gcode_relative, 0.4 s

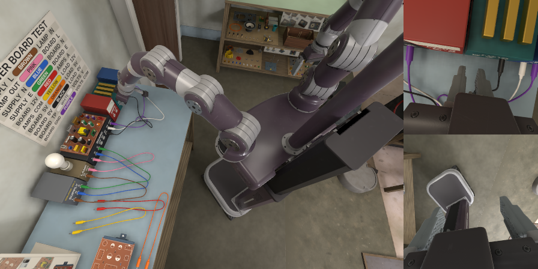R 189 -354 225, 0 0 -100, -35 -94 0, 94. L 602 439 81, 32 27 -91, 69 -72 3, 19. Base. Camera -81 448 872, 35 -27 -90, -56 -83 4

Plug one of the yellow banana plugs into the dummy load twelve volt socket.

T1 G91 G1 X0.2 Y0.5 Z0.1
T2 G91 G1 X-67.0 Y61.6 Z-0.9 A-1.5 B-4.5 C2.2 S23.6
